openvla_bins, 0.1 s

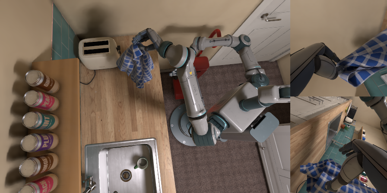R 163 -188 1031, -93 14 35, 6 97 -22, 93, tips 15 -8 122, 21 101 120, 4 103 123, -13 103 120, -29 100 99. L -33 -228 701, -89 9 46, 2 99 -15, 0, tips 18 -44 121, 21 -58 122, 3 -48 123, -13 -48 119, -28 -50 106. Camera 1358, 0 -22 -98

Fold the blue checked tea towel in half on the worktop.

128 128 128 128 128 128 255 128 128 128 128 128 128 128 128 128 128 128 128 128 128 128 128 128 128 128 128 128 0 128 128 128 128 128 128 128 128 128 128 128 128 128 128 128
